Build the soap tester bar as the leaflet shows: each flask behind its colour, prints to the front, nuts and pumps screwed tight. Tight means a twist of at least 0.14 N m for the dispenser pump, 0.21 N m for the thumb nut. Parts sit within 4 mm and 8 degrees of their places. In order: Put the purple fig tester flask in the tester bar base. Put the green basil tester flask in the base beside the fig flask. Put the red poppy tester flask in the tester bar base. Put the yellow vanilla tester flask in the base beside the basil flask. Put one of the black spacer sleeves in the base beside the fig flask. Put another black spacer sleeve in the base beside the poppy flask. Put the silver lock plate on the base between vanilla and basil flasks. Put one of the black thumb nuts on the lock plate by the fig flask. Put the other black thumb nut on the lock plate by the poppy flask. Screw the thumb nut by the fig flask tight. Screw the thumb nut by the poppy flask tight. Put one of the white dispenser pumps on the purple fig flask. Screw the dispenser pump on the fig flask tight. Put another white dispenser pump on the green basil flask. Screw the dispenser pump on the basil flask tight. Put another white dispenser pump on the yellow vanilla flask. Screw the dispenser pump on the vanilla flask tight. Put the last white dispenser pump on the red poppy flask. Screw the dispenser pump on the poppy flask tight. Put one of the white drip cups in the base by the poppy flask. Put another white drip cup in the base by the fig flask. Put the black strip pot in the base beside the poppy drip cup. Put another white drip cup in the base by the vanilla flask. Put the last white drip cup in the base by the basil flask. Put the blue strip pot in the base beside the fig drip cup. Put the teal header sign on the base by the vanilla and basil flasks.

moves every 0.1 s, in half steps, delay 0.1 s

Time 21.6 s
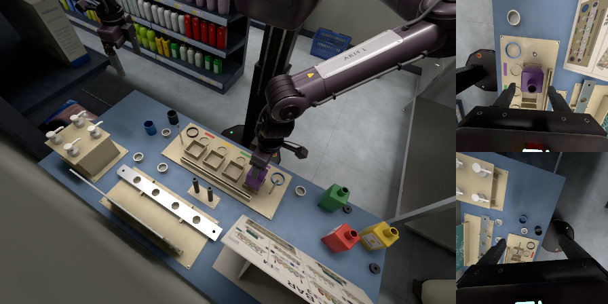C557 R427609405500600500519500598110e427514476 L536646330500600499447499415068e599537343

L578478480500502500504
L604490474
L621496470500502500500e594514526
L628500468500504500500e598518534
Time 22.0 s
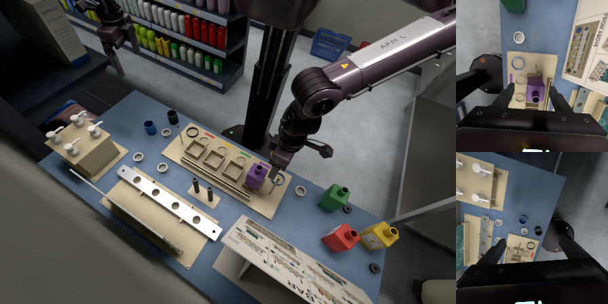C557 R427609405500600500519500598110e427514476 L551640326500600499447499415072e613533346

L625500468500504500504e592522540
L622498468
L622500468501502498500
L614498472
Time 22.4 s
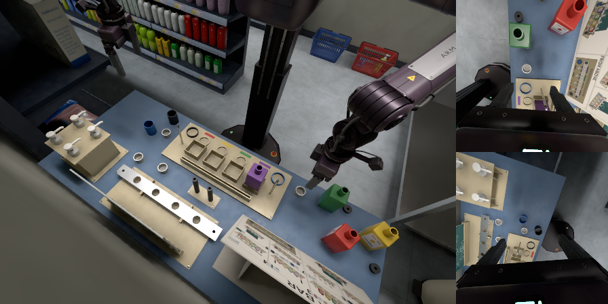C557 R428609405500600500519500598110e427514476 L579640318500600499445499417076e635538355

L602500474500502500500
L577510482
L552518489498502499503
L525524495
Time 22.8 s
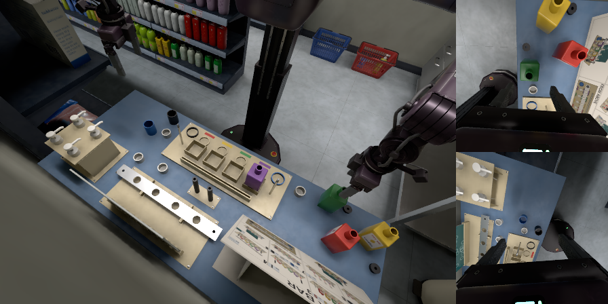C557 R428609405500600500519500598110e427514476 L601641313499600500443500418076e645540363

L506522500
L497512503
L497502503500500500503
hold
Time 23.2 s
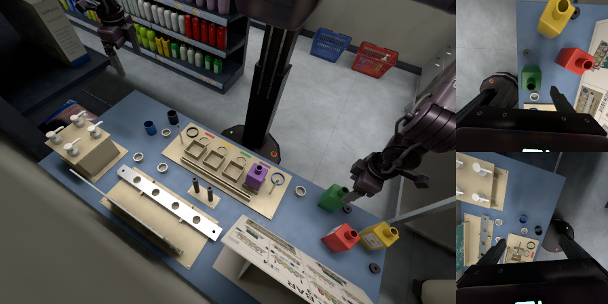C557 R427609405500600500519500598110e427514475 L604646311500600500443500418079e645541363

hold
hold
hold
hold
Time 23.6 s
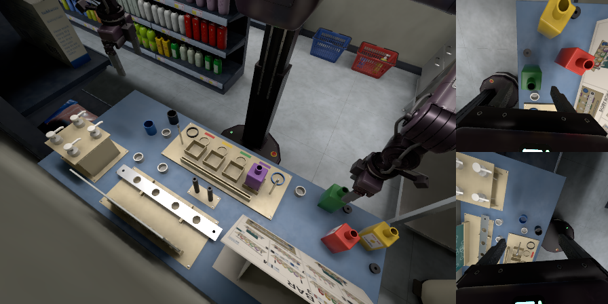C557 R427609405500600500519500598110e427514476 L604646312500600500443500418079e645541363

hold
hold
L499498504
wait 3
L499518507500496500500
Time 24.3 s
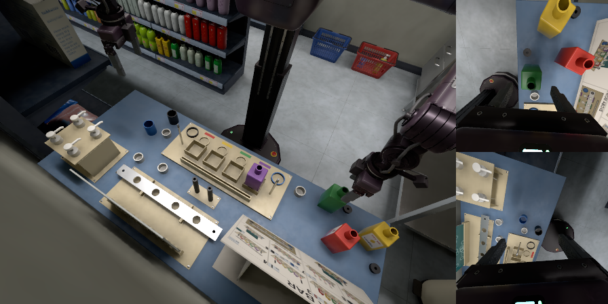C557 R427609405500600500519500598110e427514475 L604646312500600500443500418079e645541363

L497540510500494500500
L496554507
L497558503
L500552503e479526485
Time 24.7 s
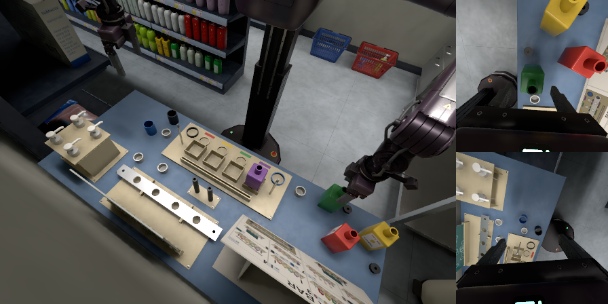C557 R427609405500600500519500598110e427514475 L603654313500600500445500417079e642542361

L502542504497500500460
L502522504497500500460
L500504500499500502460
L500498503500500500500
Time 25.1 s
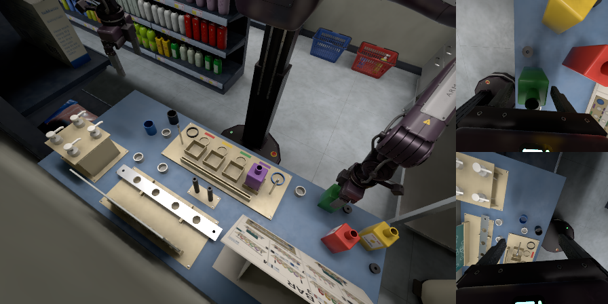C557 R427609405500600500519500598110e427514476 L603663313500600500445500417079e640546359

L500498503500500500460
L499498502500500500460
L499498502500500500490
L500498503500500500490
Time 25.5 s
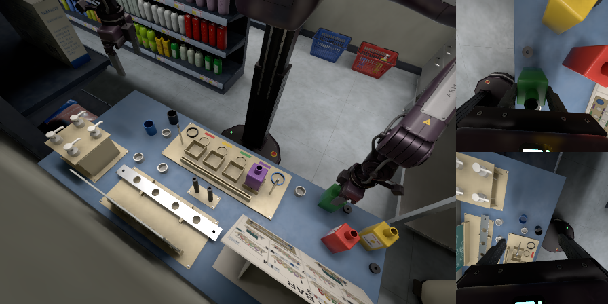C557 R427609405500600500519500598110e427514476 L603663313500600500445500416056e639546359

L500498503500500500490
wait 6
L500476503
L498454506
L487446515
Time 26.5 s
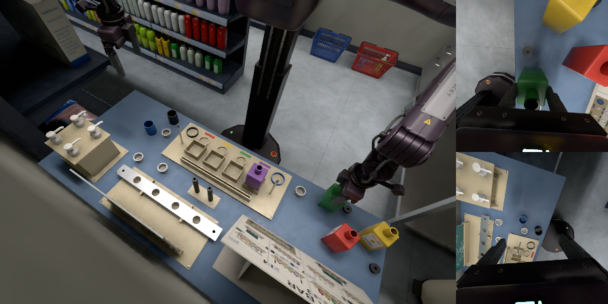C557 R427609405500600500519500598110e427514476 L603662313500600500445500417056e640546359

L475450532
L455464556
L436480577
L423486589500498500500
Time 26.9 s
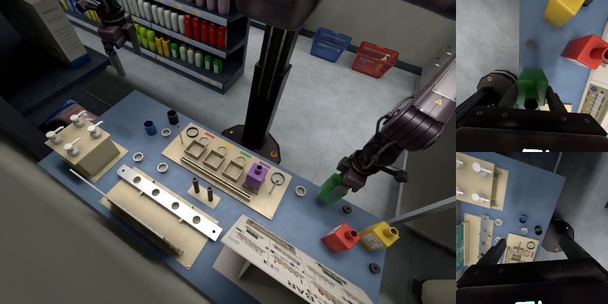C557 R428609405500600500519500598110e427514476 L598652319500600500445500416056e644544363

L418486595e477498480
L418488598e470498474
L419486597e459500468
L418486595
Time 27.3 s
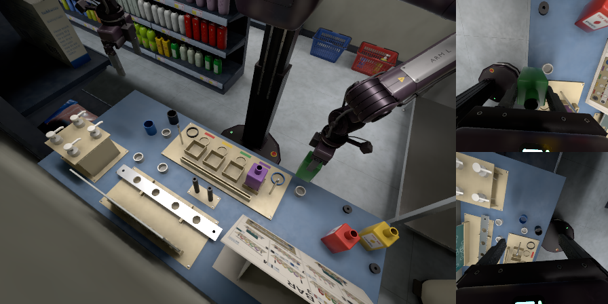C557 R427609405500600500519500598110e427514475 L580649339500600499446499416056e641543360

L414486590
L402486574
L393486550500498500500e383502446
L385486514
